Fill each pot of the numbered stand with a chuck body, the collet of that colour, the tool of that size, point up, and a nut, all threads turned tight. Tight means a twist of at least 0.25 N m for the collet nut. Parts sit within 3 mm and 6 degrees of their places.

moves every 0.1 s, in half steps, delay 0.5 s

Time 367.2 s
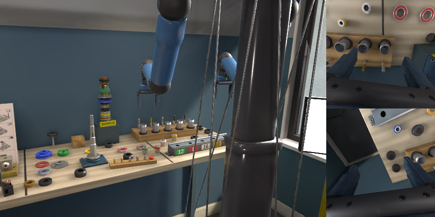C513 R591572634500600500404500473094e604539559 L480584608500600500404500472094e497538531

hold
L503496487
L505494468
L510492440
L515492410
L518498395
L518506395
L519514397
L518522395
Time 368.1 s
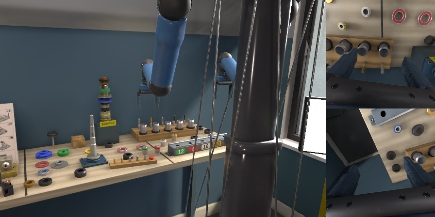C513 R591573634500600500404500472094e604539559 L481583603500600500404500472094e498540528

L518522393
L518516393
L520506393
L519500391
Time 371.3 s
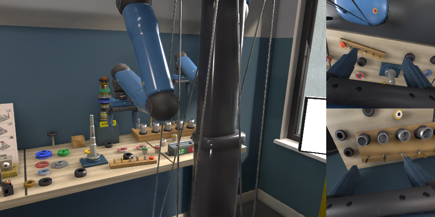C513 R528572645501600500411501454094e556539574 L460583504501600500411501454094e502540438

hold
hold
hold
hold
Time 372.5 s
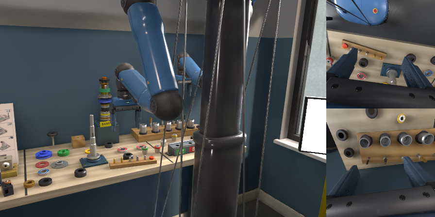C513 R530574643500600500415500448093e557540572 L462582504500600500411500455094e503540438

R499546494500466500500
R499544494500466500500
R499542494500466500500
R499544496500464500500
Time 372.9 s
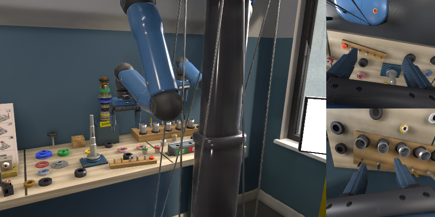C513 R529582639500600500431500428056e558543567 L462582504500600500411500454094e503540438

R500546498500464500500
R500544498500466500500
R500540498500470502500
R500534498500474502500
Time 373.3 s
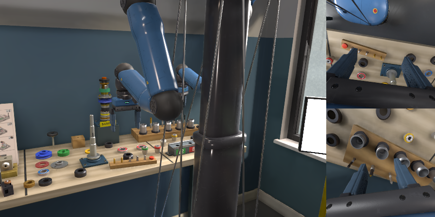C513 R529592637500600500452500412056e559544564 L462582504500600500411500454094e503540438

R500526500502480500500
R500518500502484500500
hold
hold
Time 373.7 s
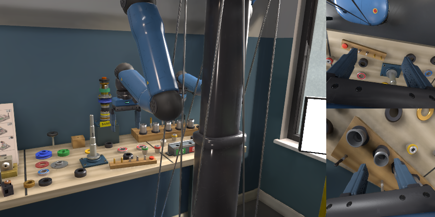C513 R529602637500600500477500403056e559545563 L462582504500600500411500454094e503540438

hold
R500500500
hold
hold
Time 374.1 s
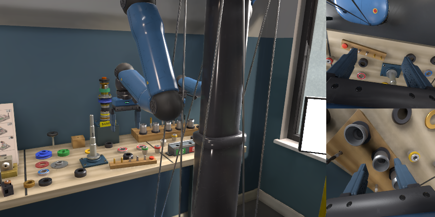C513 R529607637500600500492500400056e560545563 L462582504500600500411500455094e503540438

R498500500
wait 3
R498514500
R498530500
R498540499
R500542498
R500534500
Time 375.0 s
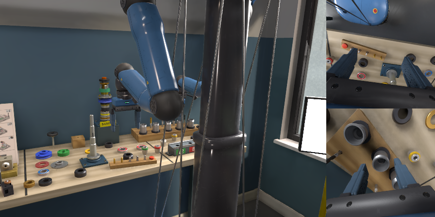C513 R528607637500600500492500400056e559545563 L462582504500600500411500455094e503540438

R500524500500500500460
R500512500500500500460
R500504500500500500460
R500500500500500500460
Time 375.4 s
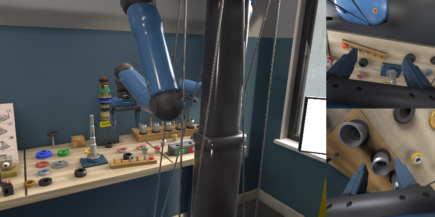C513 R528613637500600500492500400056e559545563 L462582504500600500411500454094e503540438

R500500500500500500490
R500500500500500500490
R500500500500500500490
hold
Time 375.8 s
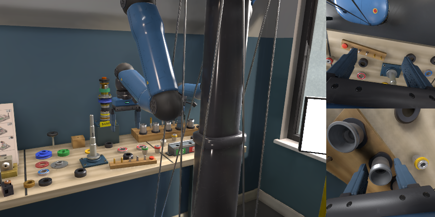C513 R528619637500600500492500400049e559544564 L462582504500600500411500454094e503540438

hold
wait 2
R500484500
R500468500
R500450500
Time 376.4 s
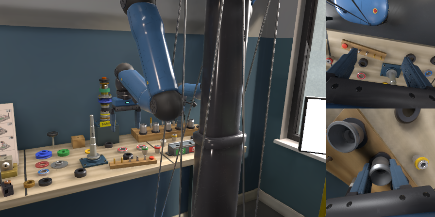C513 R528619637500600500492500400039e559544564 L462582504500600500411500455094e503540438

R501446498
R511450493500510500500
R524464488500520500500
R539476481500528500500
R549482474500532500500
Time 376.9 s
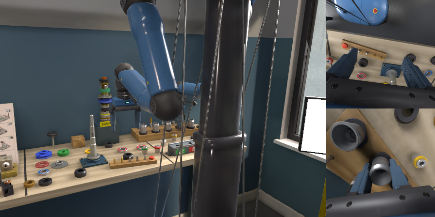C513 R528616637500600500492500400039e559545564 L462582505500600500411500454094e503540438

R555484472500534500500
R555488472500536500500
R555490470500534500500
R555492470500534500500
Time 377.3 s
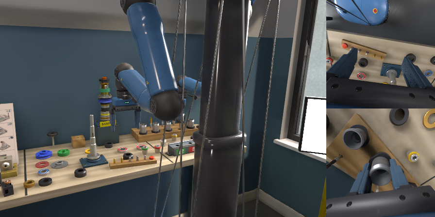C513 R531606635500600500484500401039e561546561 L462582504500600500411500454094e503540438

R555494470500534498500
R555496470500534498500
R555498472500536500500
R555498472500536500500
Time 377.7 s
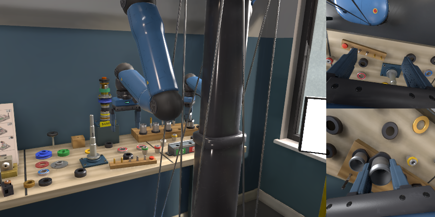C513 R542603630499600500459500409039e566549553 L462582504500600500411500455094e503540438

R555496470500534500500
R555496470500534500500
R555496470500534500500
R555498470498534500500
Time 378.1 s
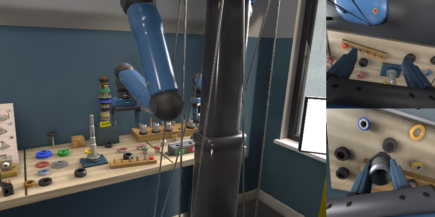C513 R555603623500600500437500422039e571552545 L462582504500600500411500454094e503540438

R553498471500534498500
R553496473500534498500
R555498472500534500500
R555498472500534500500
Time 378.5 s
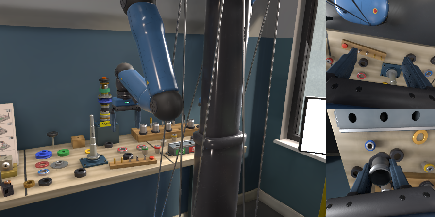C513 R567603617499600500418500442039e573553538 L462582504500600500411500454094e503540438

R549500472500532500500
R540502478500526500500
R527502485500518498500
R517502492500512498500
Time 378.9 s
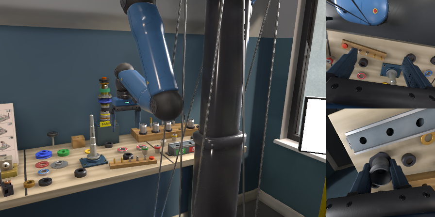C513 R579603611500600500406500466039e575553532 L462582504500600500411500454094e503540438

R507500496
hold
hold
hold
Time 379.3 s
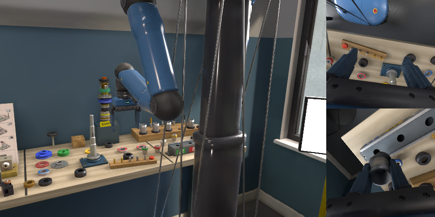C513 R590604606499600500401499489039e574554528 L462582504500600500411500455094e503540438

hold
R498516500
R497534503
R496532501
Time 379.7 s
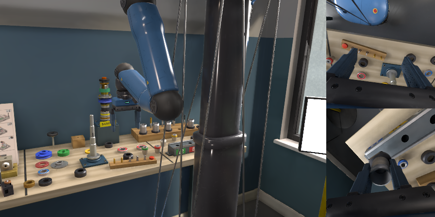C513 R592604605500600500400500494039e574554527 L462582504500600500411500454094e503540438

R498518500
R500506500
hold
hold
hold
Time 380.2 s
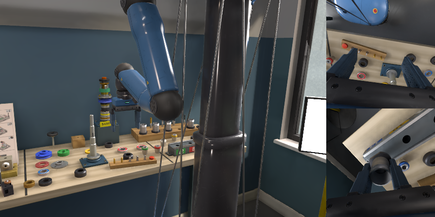C513 R592610605500600500400500494039e574554527 L462582504500600500411500455094e503540438

hold
R500518498
R500538498
R500534498
R500518500
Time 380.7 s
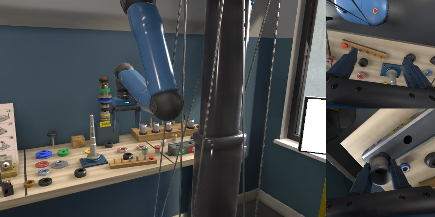C513 R592612605500600500400500494039e574554527 L462582504500600500411500455094e503540438

R500506500
hold
hold
hold
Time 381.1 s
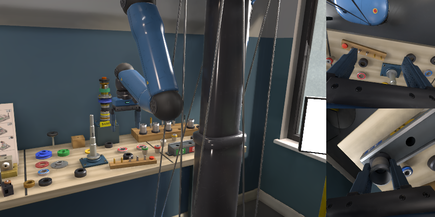C513 R592617605500600500400500494039e574554527 L462582504500600500411500454094e503540438

R500502498500500500513
hold
hold
hold
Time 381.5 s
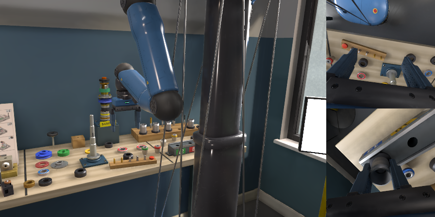C513 R592619605500600500400500494039e574554527 L462582504500600500411500455094e503540438

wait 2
R500496500
R500484500
R500468502
R500454500
R499450502500500500504
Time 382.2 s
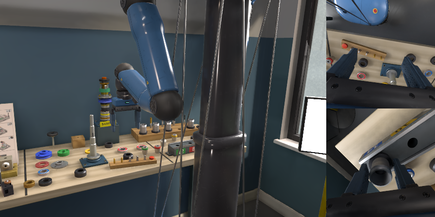C513 R592619605500600500400500494052e574554527 L462582504500600500411500454094e503540438

R489464521
R475480543
R459490561498498500500
R443494571
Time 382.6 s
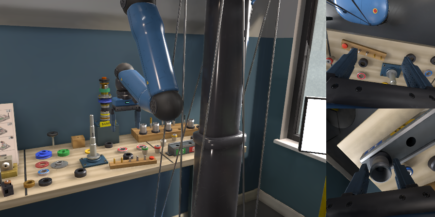C513 R592616605500600500400500494052e574554527 L462582504500600500411500454094e503540438

R433494572500498500500
R425496565
R420496560500498502500
R419496556
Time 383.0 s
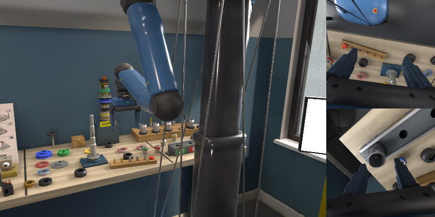C513 R589608609500600500400500494056e575554531 L462582504500600500411500454094e503540438

R419498556502498501500
R420500554502498500500
R428500550500498500500
R439502545
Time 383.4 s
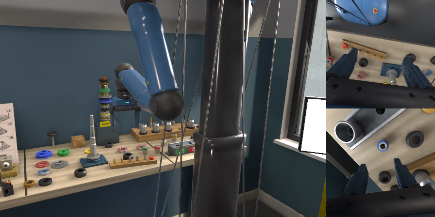C513 R575607625500600499400500493056e574552545 L462582505500600500411500455094e503540438

R458504531500498502500
R478502518
R491500506
hold
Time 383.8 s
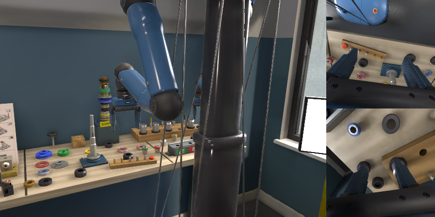C513 R557606637500600500400500491056e569548558 L462582504500600500411500455094e503540438

hold
hold
R500516502
R502532501
